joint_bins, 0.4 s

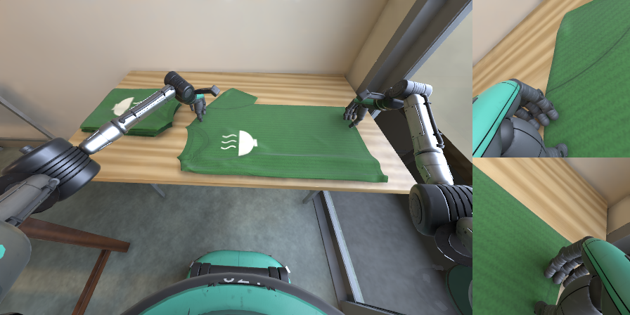R joints 52 32 -8 57 36 -65 -13, 668 -435 816, 0 -1 -100, 100 0 0, 31, tips 15 23 124, 21 70 125, 4 69 125, -13 70 122, -28 73 109. L joints 66 31 -58 73 37 -63 38, 677 183 816, 0 1 -100, -100 -2 0, 32, tips 15 -23 124, 21 -70 125, 4 -70 125, -12 -70 122, -27 -72 110. Torso joints 221. Base. Head 3 46. Camera 143 4 1261, 58 4 -81, 5 -100 -1

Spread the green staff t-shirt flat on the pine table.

124 129 129 134 129 126 130 52 128 133 128 128 123 128 128 122 128 128 121 128 128 122 128 126 130 128 132 127 127 130 58 128 124 127 128 132 128 127 133 128 128 135 128 128 133 128 128 128 128 128 128 128
